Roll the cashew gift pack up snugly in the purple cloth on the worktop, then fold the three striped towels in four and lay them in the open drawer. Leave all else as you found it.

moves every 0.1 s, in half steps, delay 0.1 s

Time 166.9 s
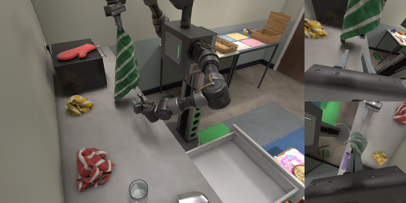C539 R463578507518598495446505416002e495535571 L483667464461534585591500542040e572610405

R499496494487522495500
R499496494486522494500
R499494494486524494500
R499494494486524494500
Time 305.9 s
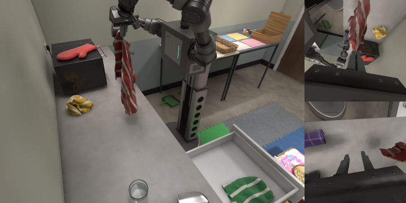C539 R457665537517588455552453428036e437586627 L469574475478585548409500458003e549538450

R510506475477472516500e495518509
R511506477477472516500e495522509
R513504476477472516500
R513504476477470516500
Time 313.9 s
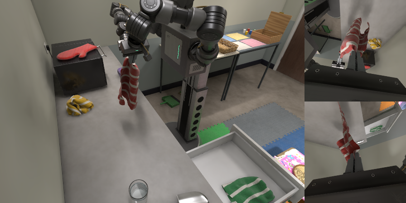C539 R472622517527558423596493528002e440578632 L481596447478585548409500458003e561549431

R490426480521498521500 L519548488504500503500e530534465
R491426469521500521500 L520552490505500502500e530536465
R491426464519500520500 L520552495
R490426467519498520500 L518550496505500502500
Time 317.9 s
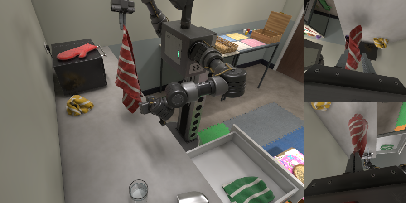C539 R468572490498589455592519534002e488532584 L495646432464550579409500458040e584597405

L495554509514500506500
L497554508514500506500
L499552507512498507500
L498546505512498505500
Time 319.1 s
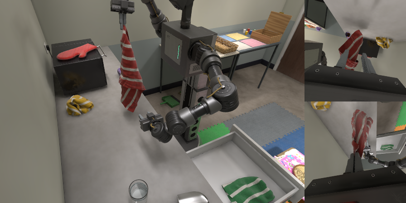C539 R468572491498589455592519534002e488532584 L494667435460531586409500458040e581614404

hold
hold
hold
hold
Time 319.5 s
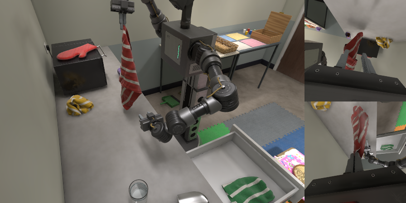C539 R468572491498589455592519534002e488532584 L494667435460531586409500458040e581614404

hold
hold
hold
hold
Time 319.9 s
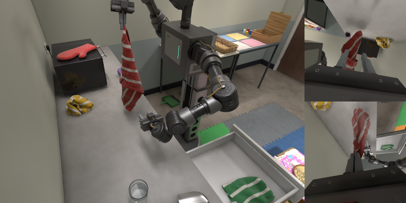C539 R468572491498589455592519534002e488532584 L494667435460531586409500458040e581614404

hold
hold
hold
hold
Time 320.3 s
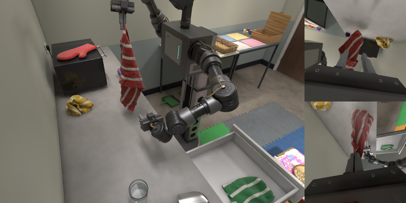C539 R468572491498589455592519534002e488532584 L494667435460531586409500458040e581614404

hold
hold
hold
hold
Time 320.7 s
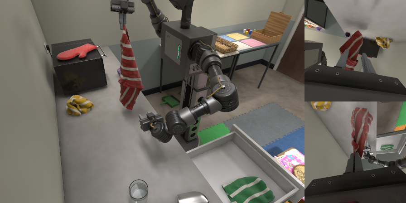C539 R468572491498589455592519534002e488532584 L494667435460531586409500458040e581614404

hold
hold
hold
hold
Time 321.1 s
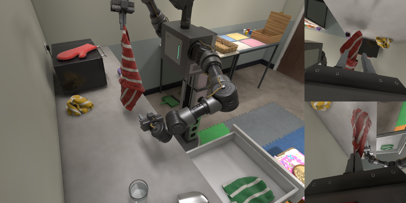C539 R468572491498589455592519534002e488532584 L494667435460531586409500458040e581614404

hold
hold
hold
hold
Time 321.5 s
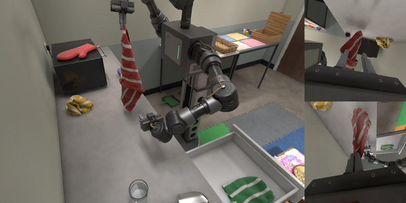C539 R468572491498589455592519534002e488532584 L494667435460531586409500458040e581614404

hold
hold
hold
hold
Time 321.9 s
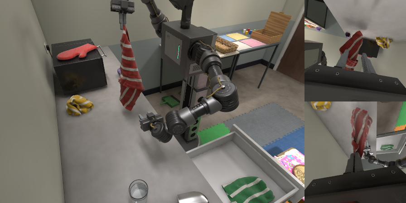C539 R468572491498589455592519534002e488532584 L494667435460531586409500458040e581614404

hold
hold
hold
hold
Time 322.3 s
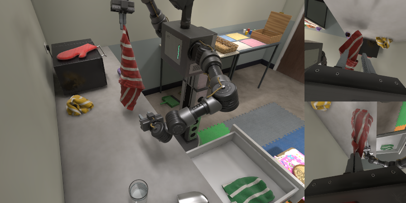C539 R468572491498589455592519534002e488532584 L494667435460531586409500458040e581614404

hold
hold
hold
hold
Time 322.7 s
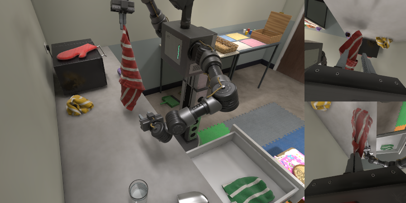C539 R468572491498589455592519534002e488532584 L494667435460531586409500458040e581614404

hold
hold
hold
hold
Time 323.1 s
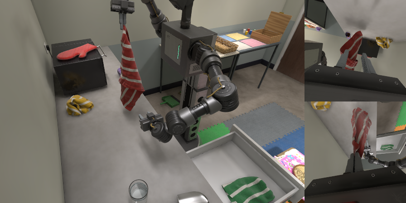C539 R468572491498589455592519534002e488532584 L494667435460531586409500458040e581614404

hold
hold
hold
hold
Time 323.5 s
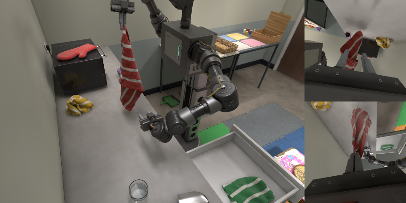C539 R468572491498589455592519534002e488532584 L494667435460531586409500458040e581614404

hold
hold
hold
hold
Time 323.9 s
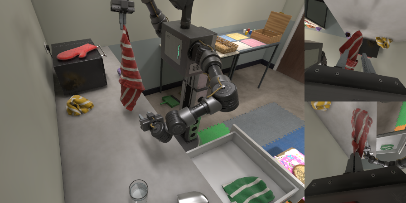C539 R468572491498589455592519534002e488532584 L494667435460531586409500458040e581614404

hold
hold
hold
hold
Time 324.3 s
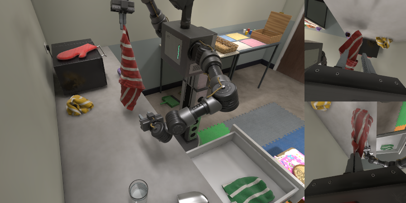C539 R468572491498589455592519534002e488532584 L494667435460531586409500458040e581614404

hold
hold
hold
hold
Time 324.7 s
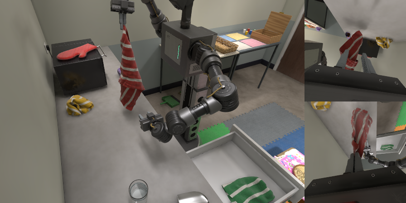C539 R468572491498589455592519534002e488532584 L494667435460531586409500458040e581614404

hold
hold
hold
hold
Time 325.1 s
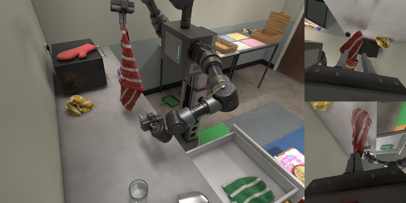C539 R468572491498589455592519534002e488532584 L494667435460531586409500458040e581614404

hold
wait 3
R500500500499504498500 L498498501500500500492
R498500501500508496500 L498496501
R499500503501512493500 L498494501
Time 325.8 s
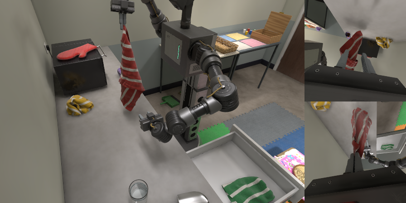C539 R468572490498589455593518532002e488532584 L494667435460531586409500458032e581614404

R499500503501516493500 L497492504
R499500503501522488500 L497492504503500501500
R498500501500524487500 L497490504
R498500501502526486500 L496488502
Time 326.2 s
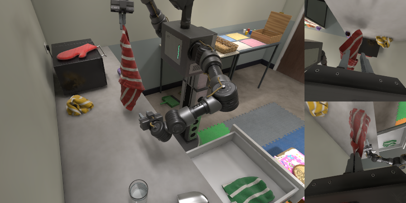C539 R468572491499590456597511521002e488533583 L493666435460530587409500458032e581613404

R498500501502528486500 L495488503503500501500
R498500501502528486500 L496488504
R498500501499528485500 L496490504503500501500
R498500501501526484500 L495488503
